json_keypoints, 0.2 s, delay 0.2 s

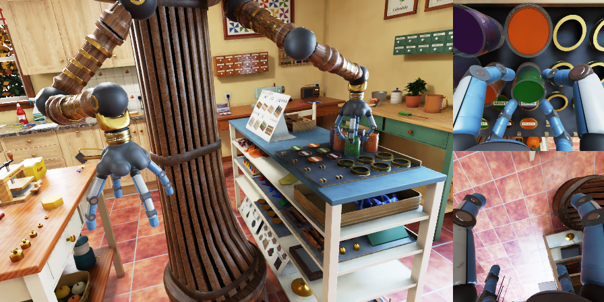R 376 -508 154, 0 0 -100, 0 100 0, 195, tips 0 -110 179, 109 0 179, 0 109 179, -109 0 179. L 524 515 102, -1 0 -100, 96 28 -1, 74, tips 0 47 179, 47 0 179, 0 -47 178, -47 0 179. Base. Camera 1030 -733 505, -71 62 -33, 68 73 -9
{"right": {"points": [376.3, -508.0, 274.1, 376.1, -615.4, 153.9, 376.0, -400.0, 154.3], "thumb": [0.0, -109.6, 178.9], "index": [109.4, 0.0, 179.0], "middle": [0.0, 109.4, 179.0], "ring": [-109.4, 0.0, 179.0]}, "left": {"points": [524.4, 515.7, 221.8, 568.9, 528.4, 101.5, 478.2, 502.4, 102.2], "thumb": [0.0, 47.0, 178.6], "index": [47.3, -0.1, 178.6], "middle": [-0.1, -47.0, 178.4], "ring": [-47.4, 0.2, 179.0]}, "base": [0.0, 0.0, 0.000]}

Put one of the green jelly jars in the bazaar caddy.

{"right": {"points": [376.1, -508.3, 274.0, 375.9, -615.9, 153.9, 375.8, -400.5, 154.0]}, "left": {"points": [524.3, 514.9, 211.4, 569.6, 527.9, 91.3, 478.4, 501.7, 91.6], "index": [47.4, -0.1, 178.6], "middle": [-0.2, -47.5, 178.3], "ring": [-47.5, 0.3, 178.9]}, "base": [0.1, -0.1, 0.000]}
